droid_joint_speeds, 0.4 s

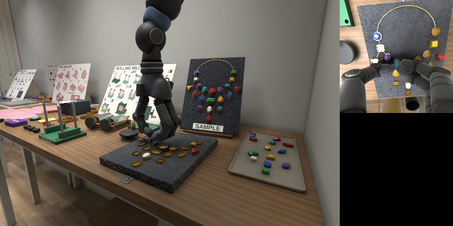R joints -5 99 -89 123 4 -24 -110, 45 -630 48, -1 0 -100, -95 -31 1, 17, tips 0 -21 159, 15 19 160, -15 19 160. Torso joints 947. Base. Camera -388 -424 228, 84 -50 -23, -51 -86 -1

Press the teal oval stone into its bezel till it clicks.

[0.01, -0.02, 0.08, -0.04, -0.34, -0.05, 0.15, 0.89, 0.000, 0.000, 0.000, 0.000, 0.000, 0.000, 0.000, 0.000, 0.000, 0.000, 0.000, 0.000, 0.000]
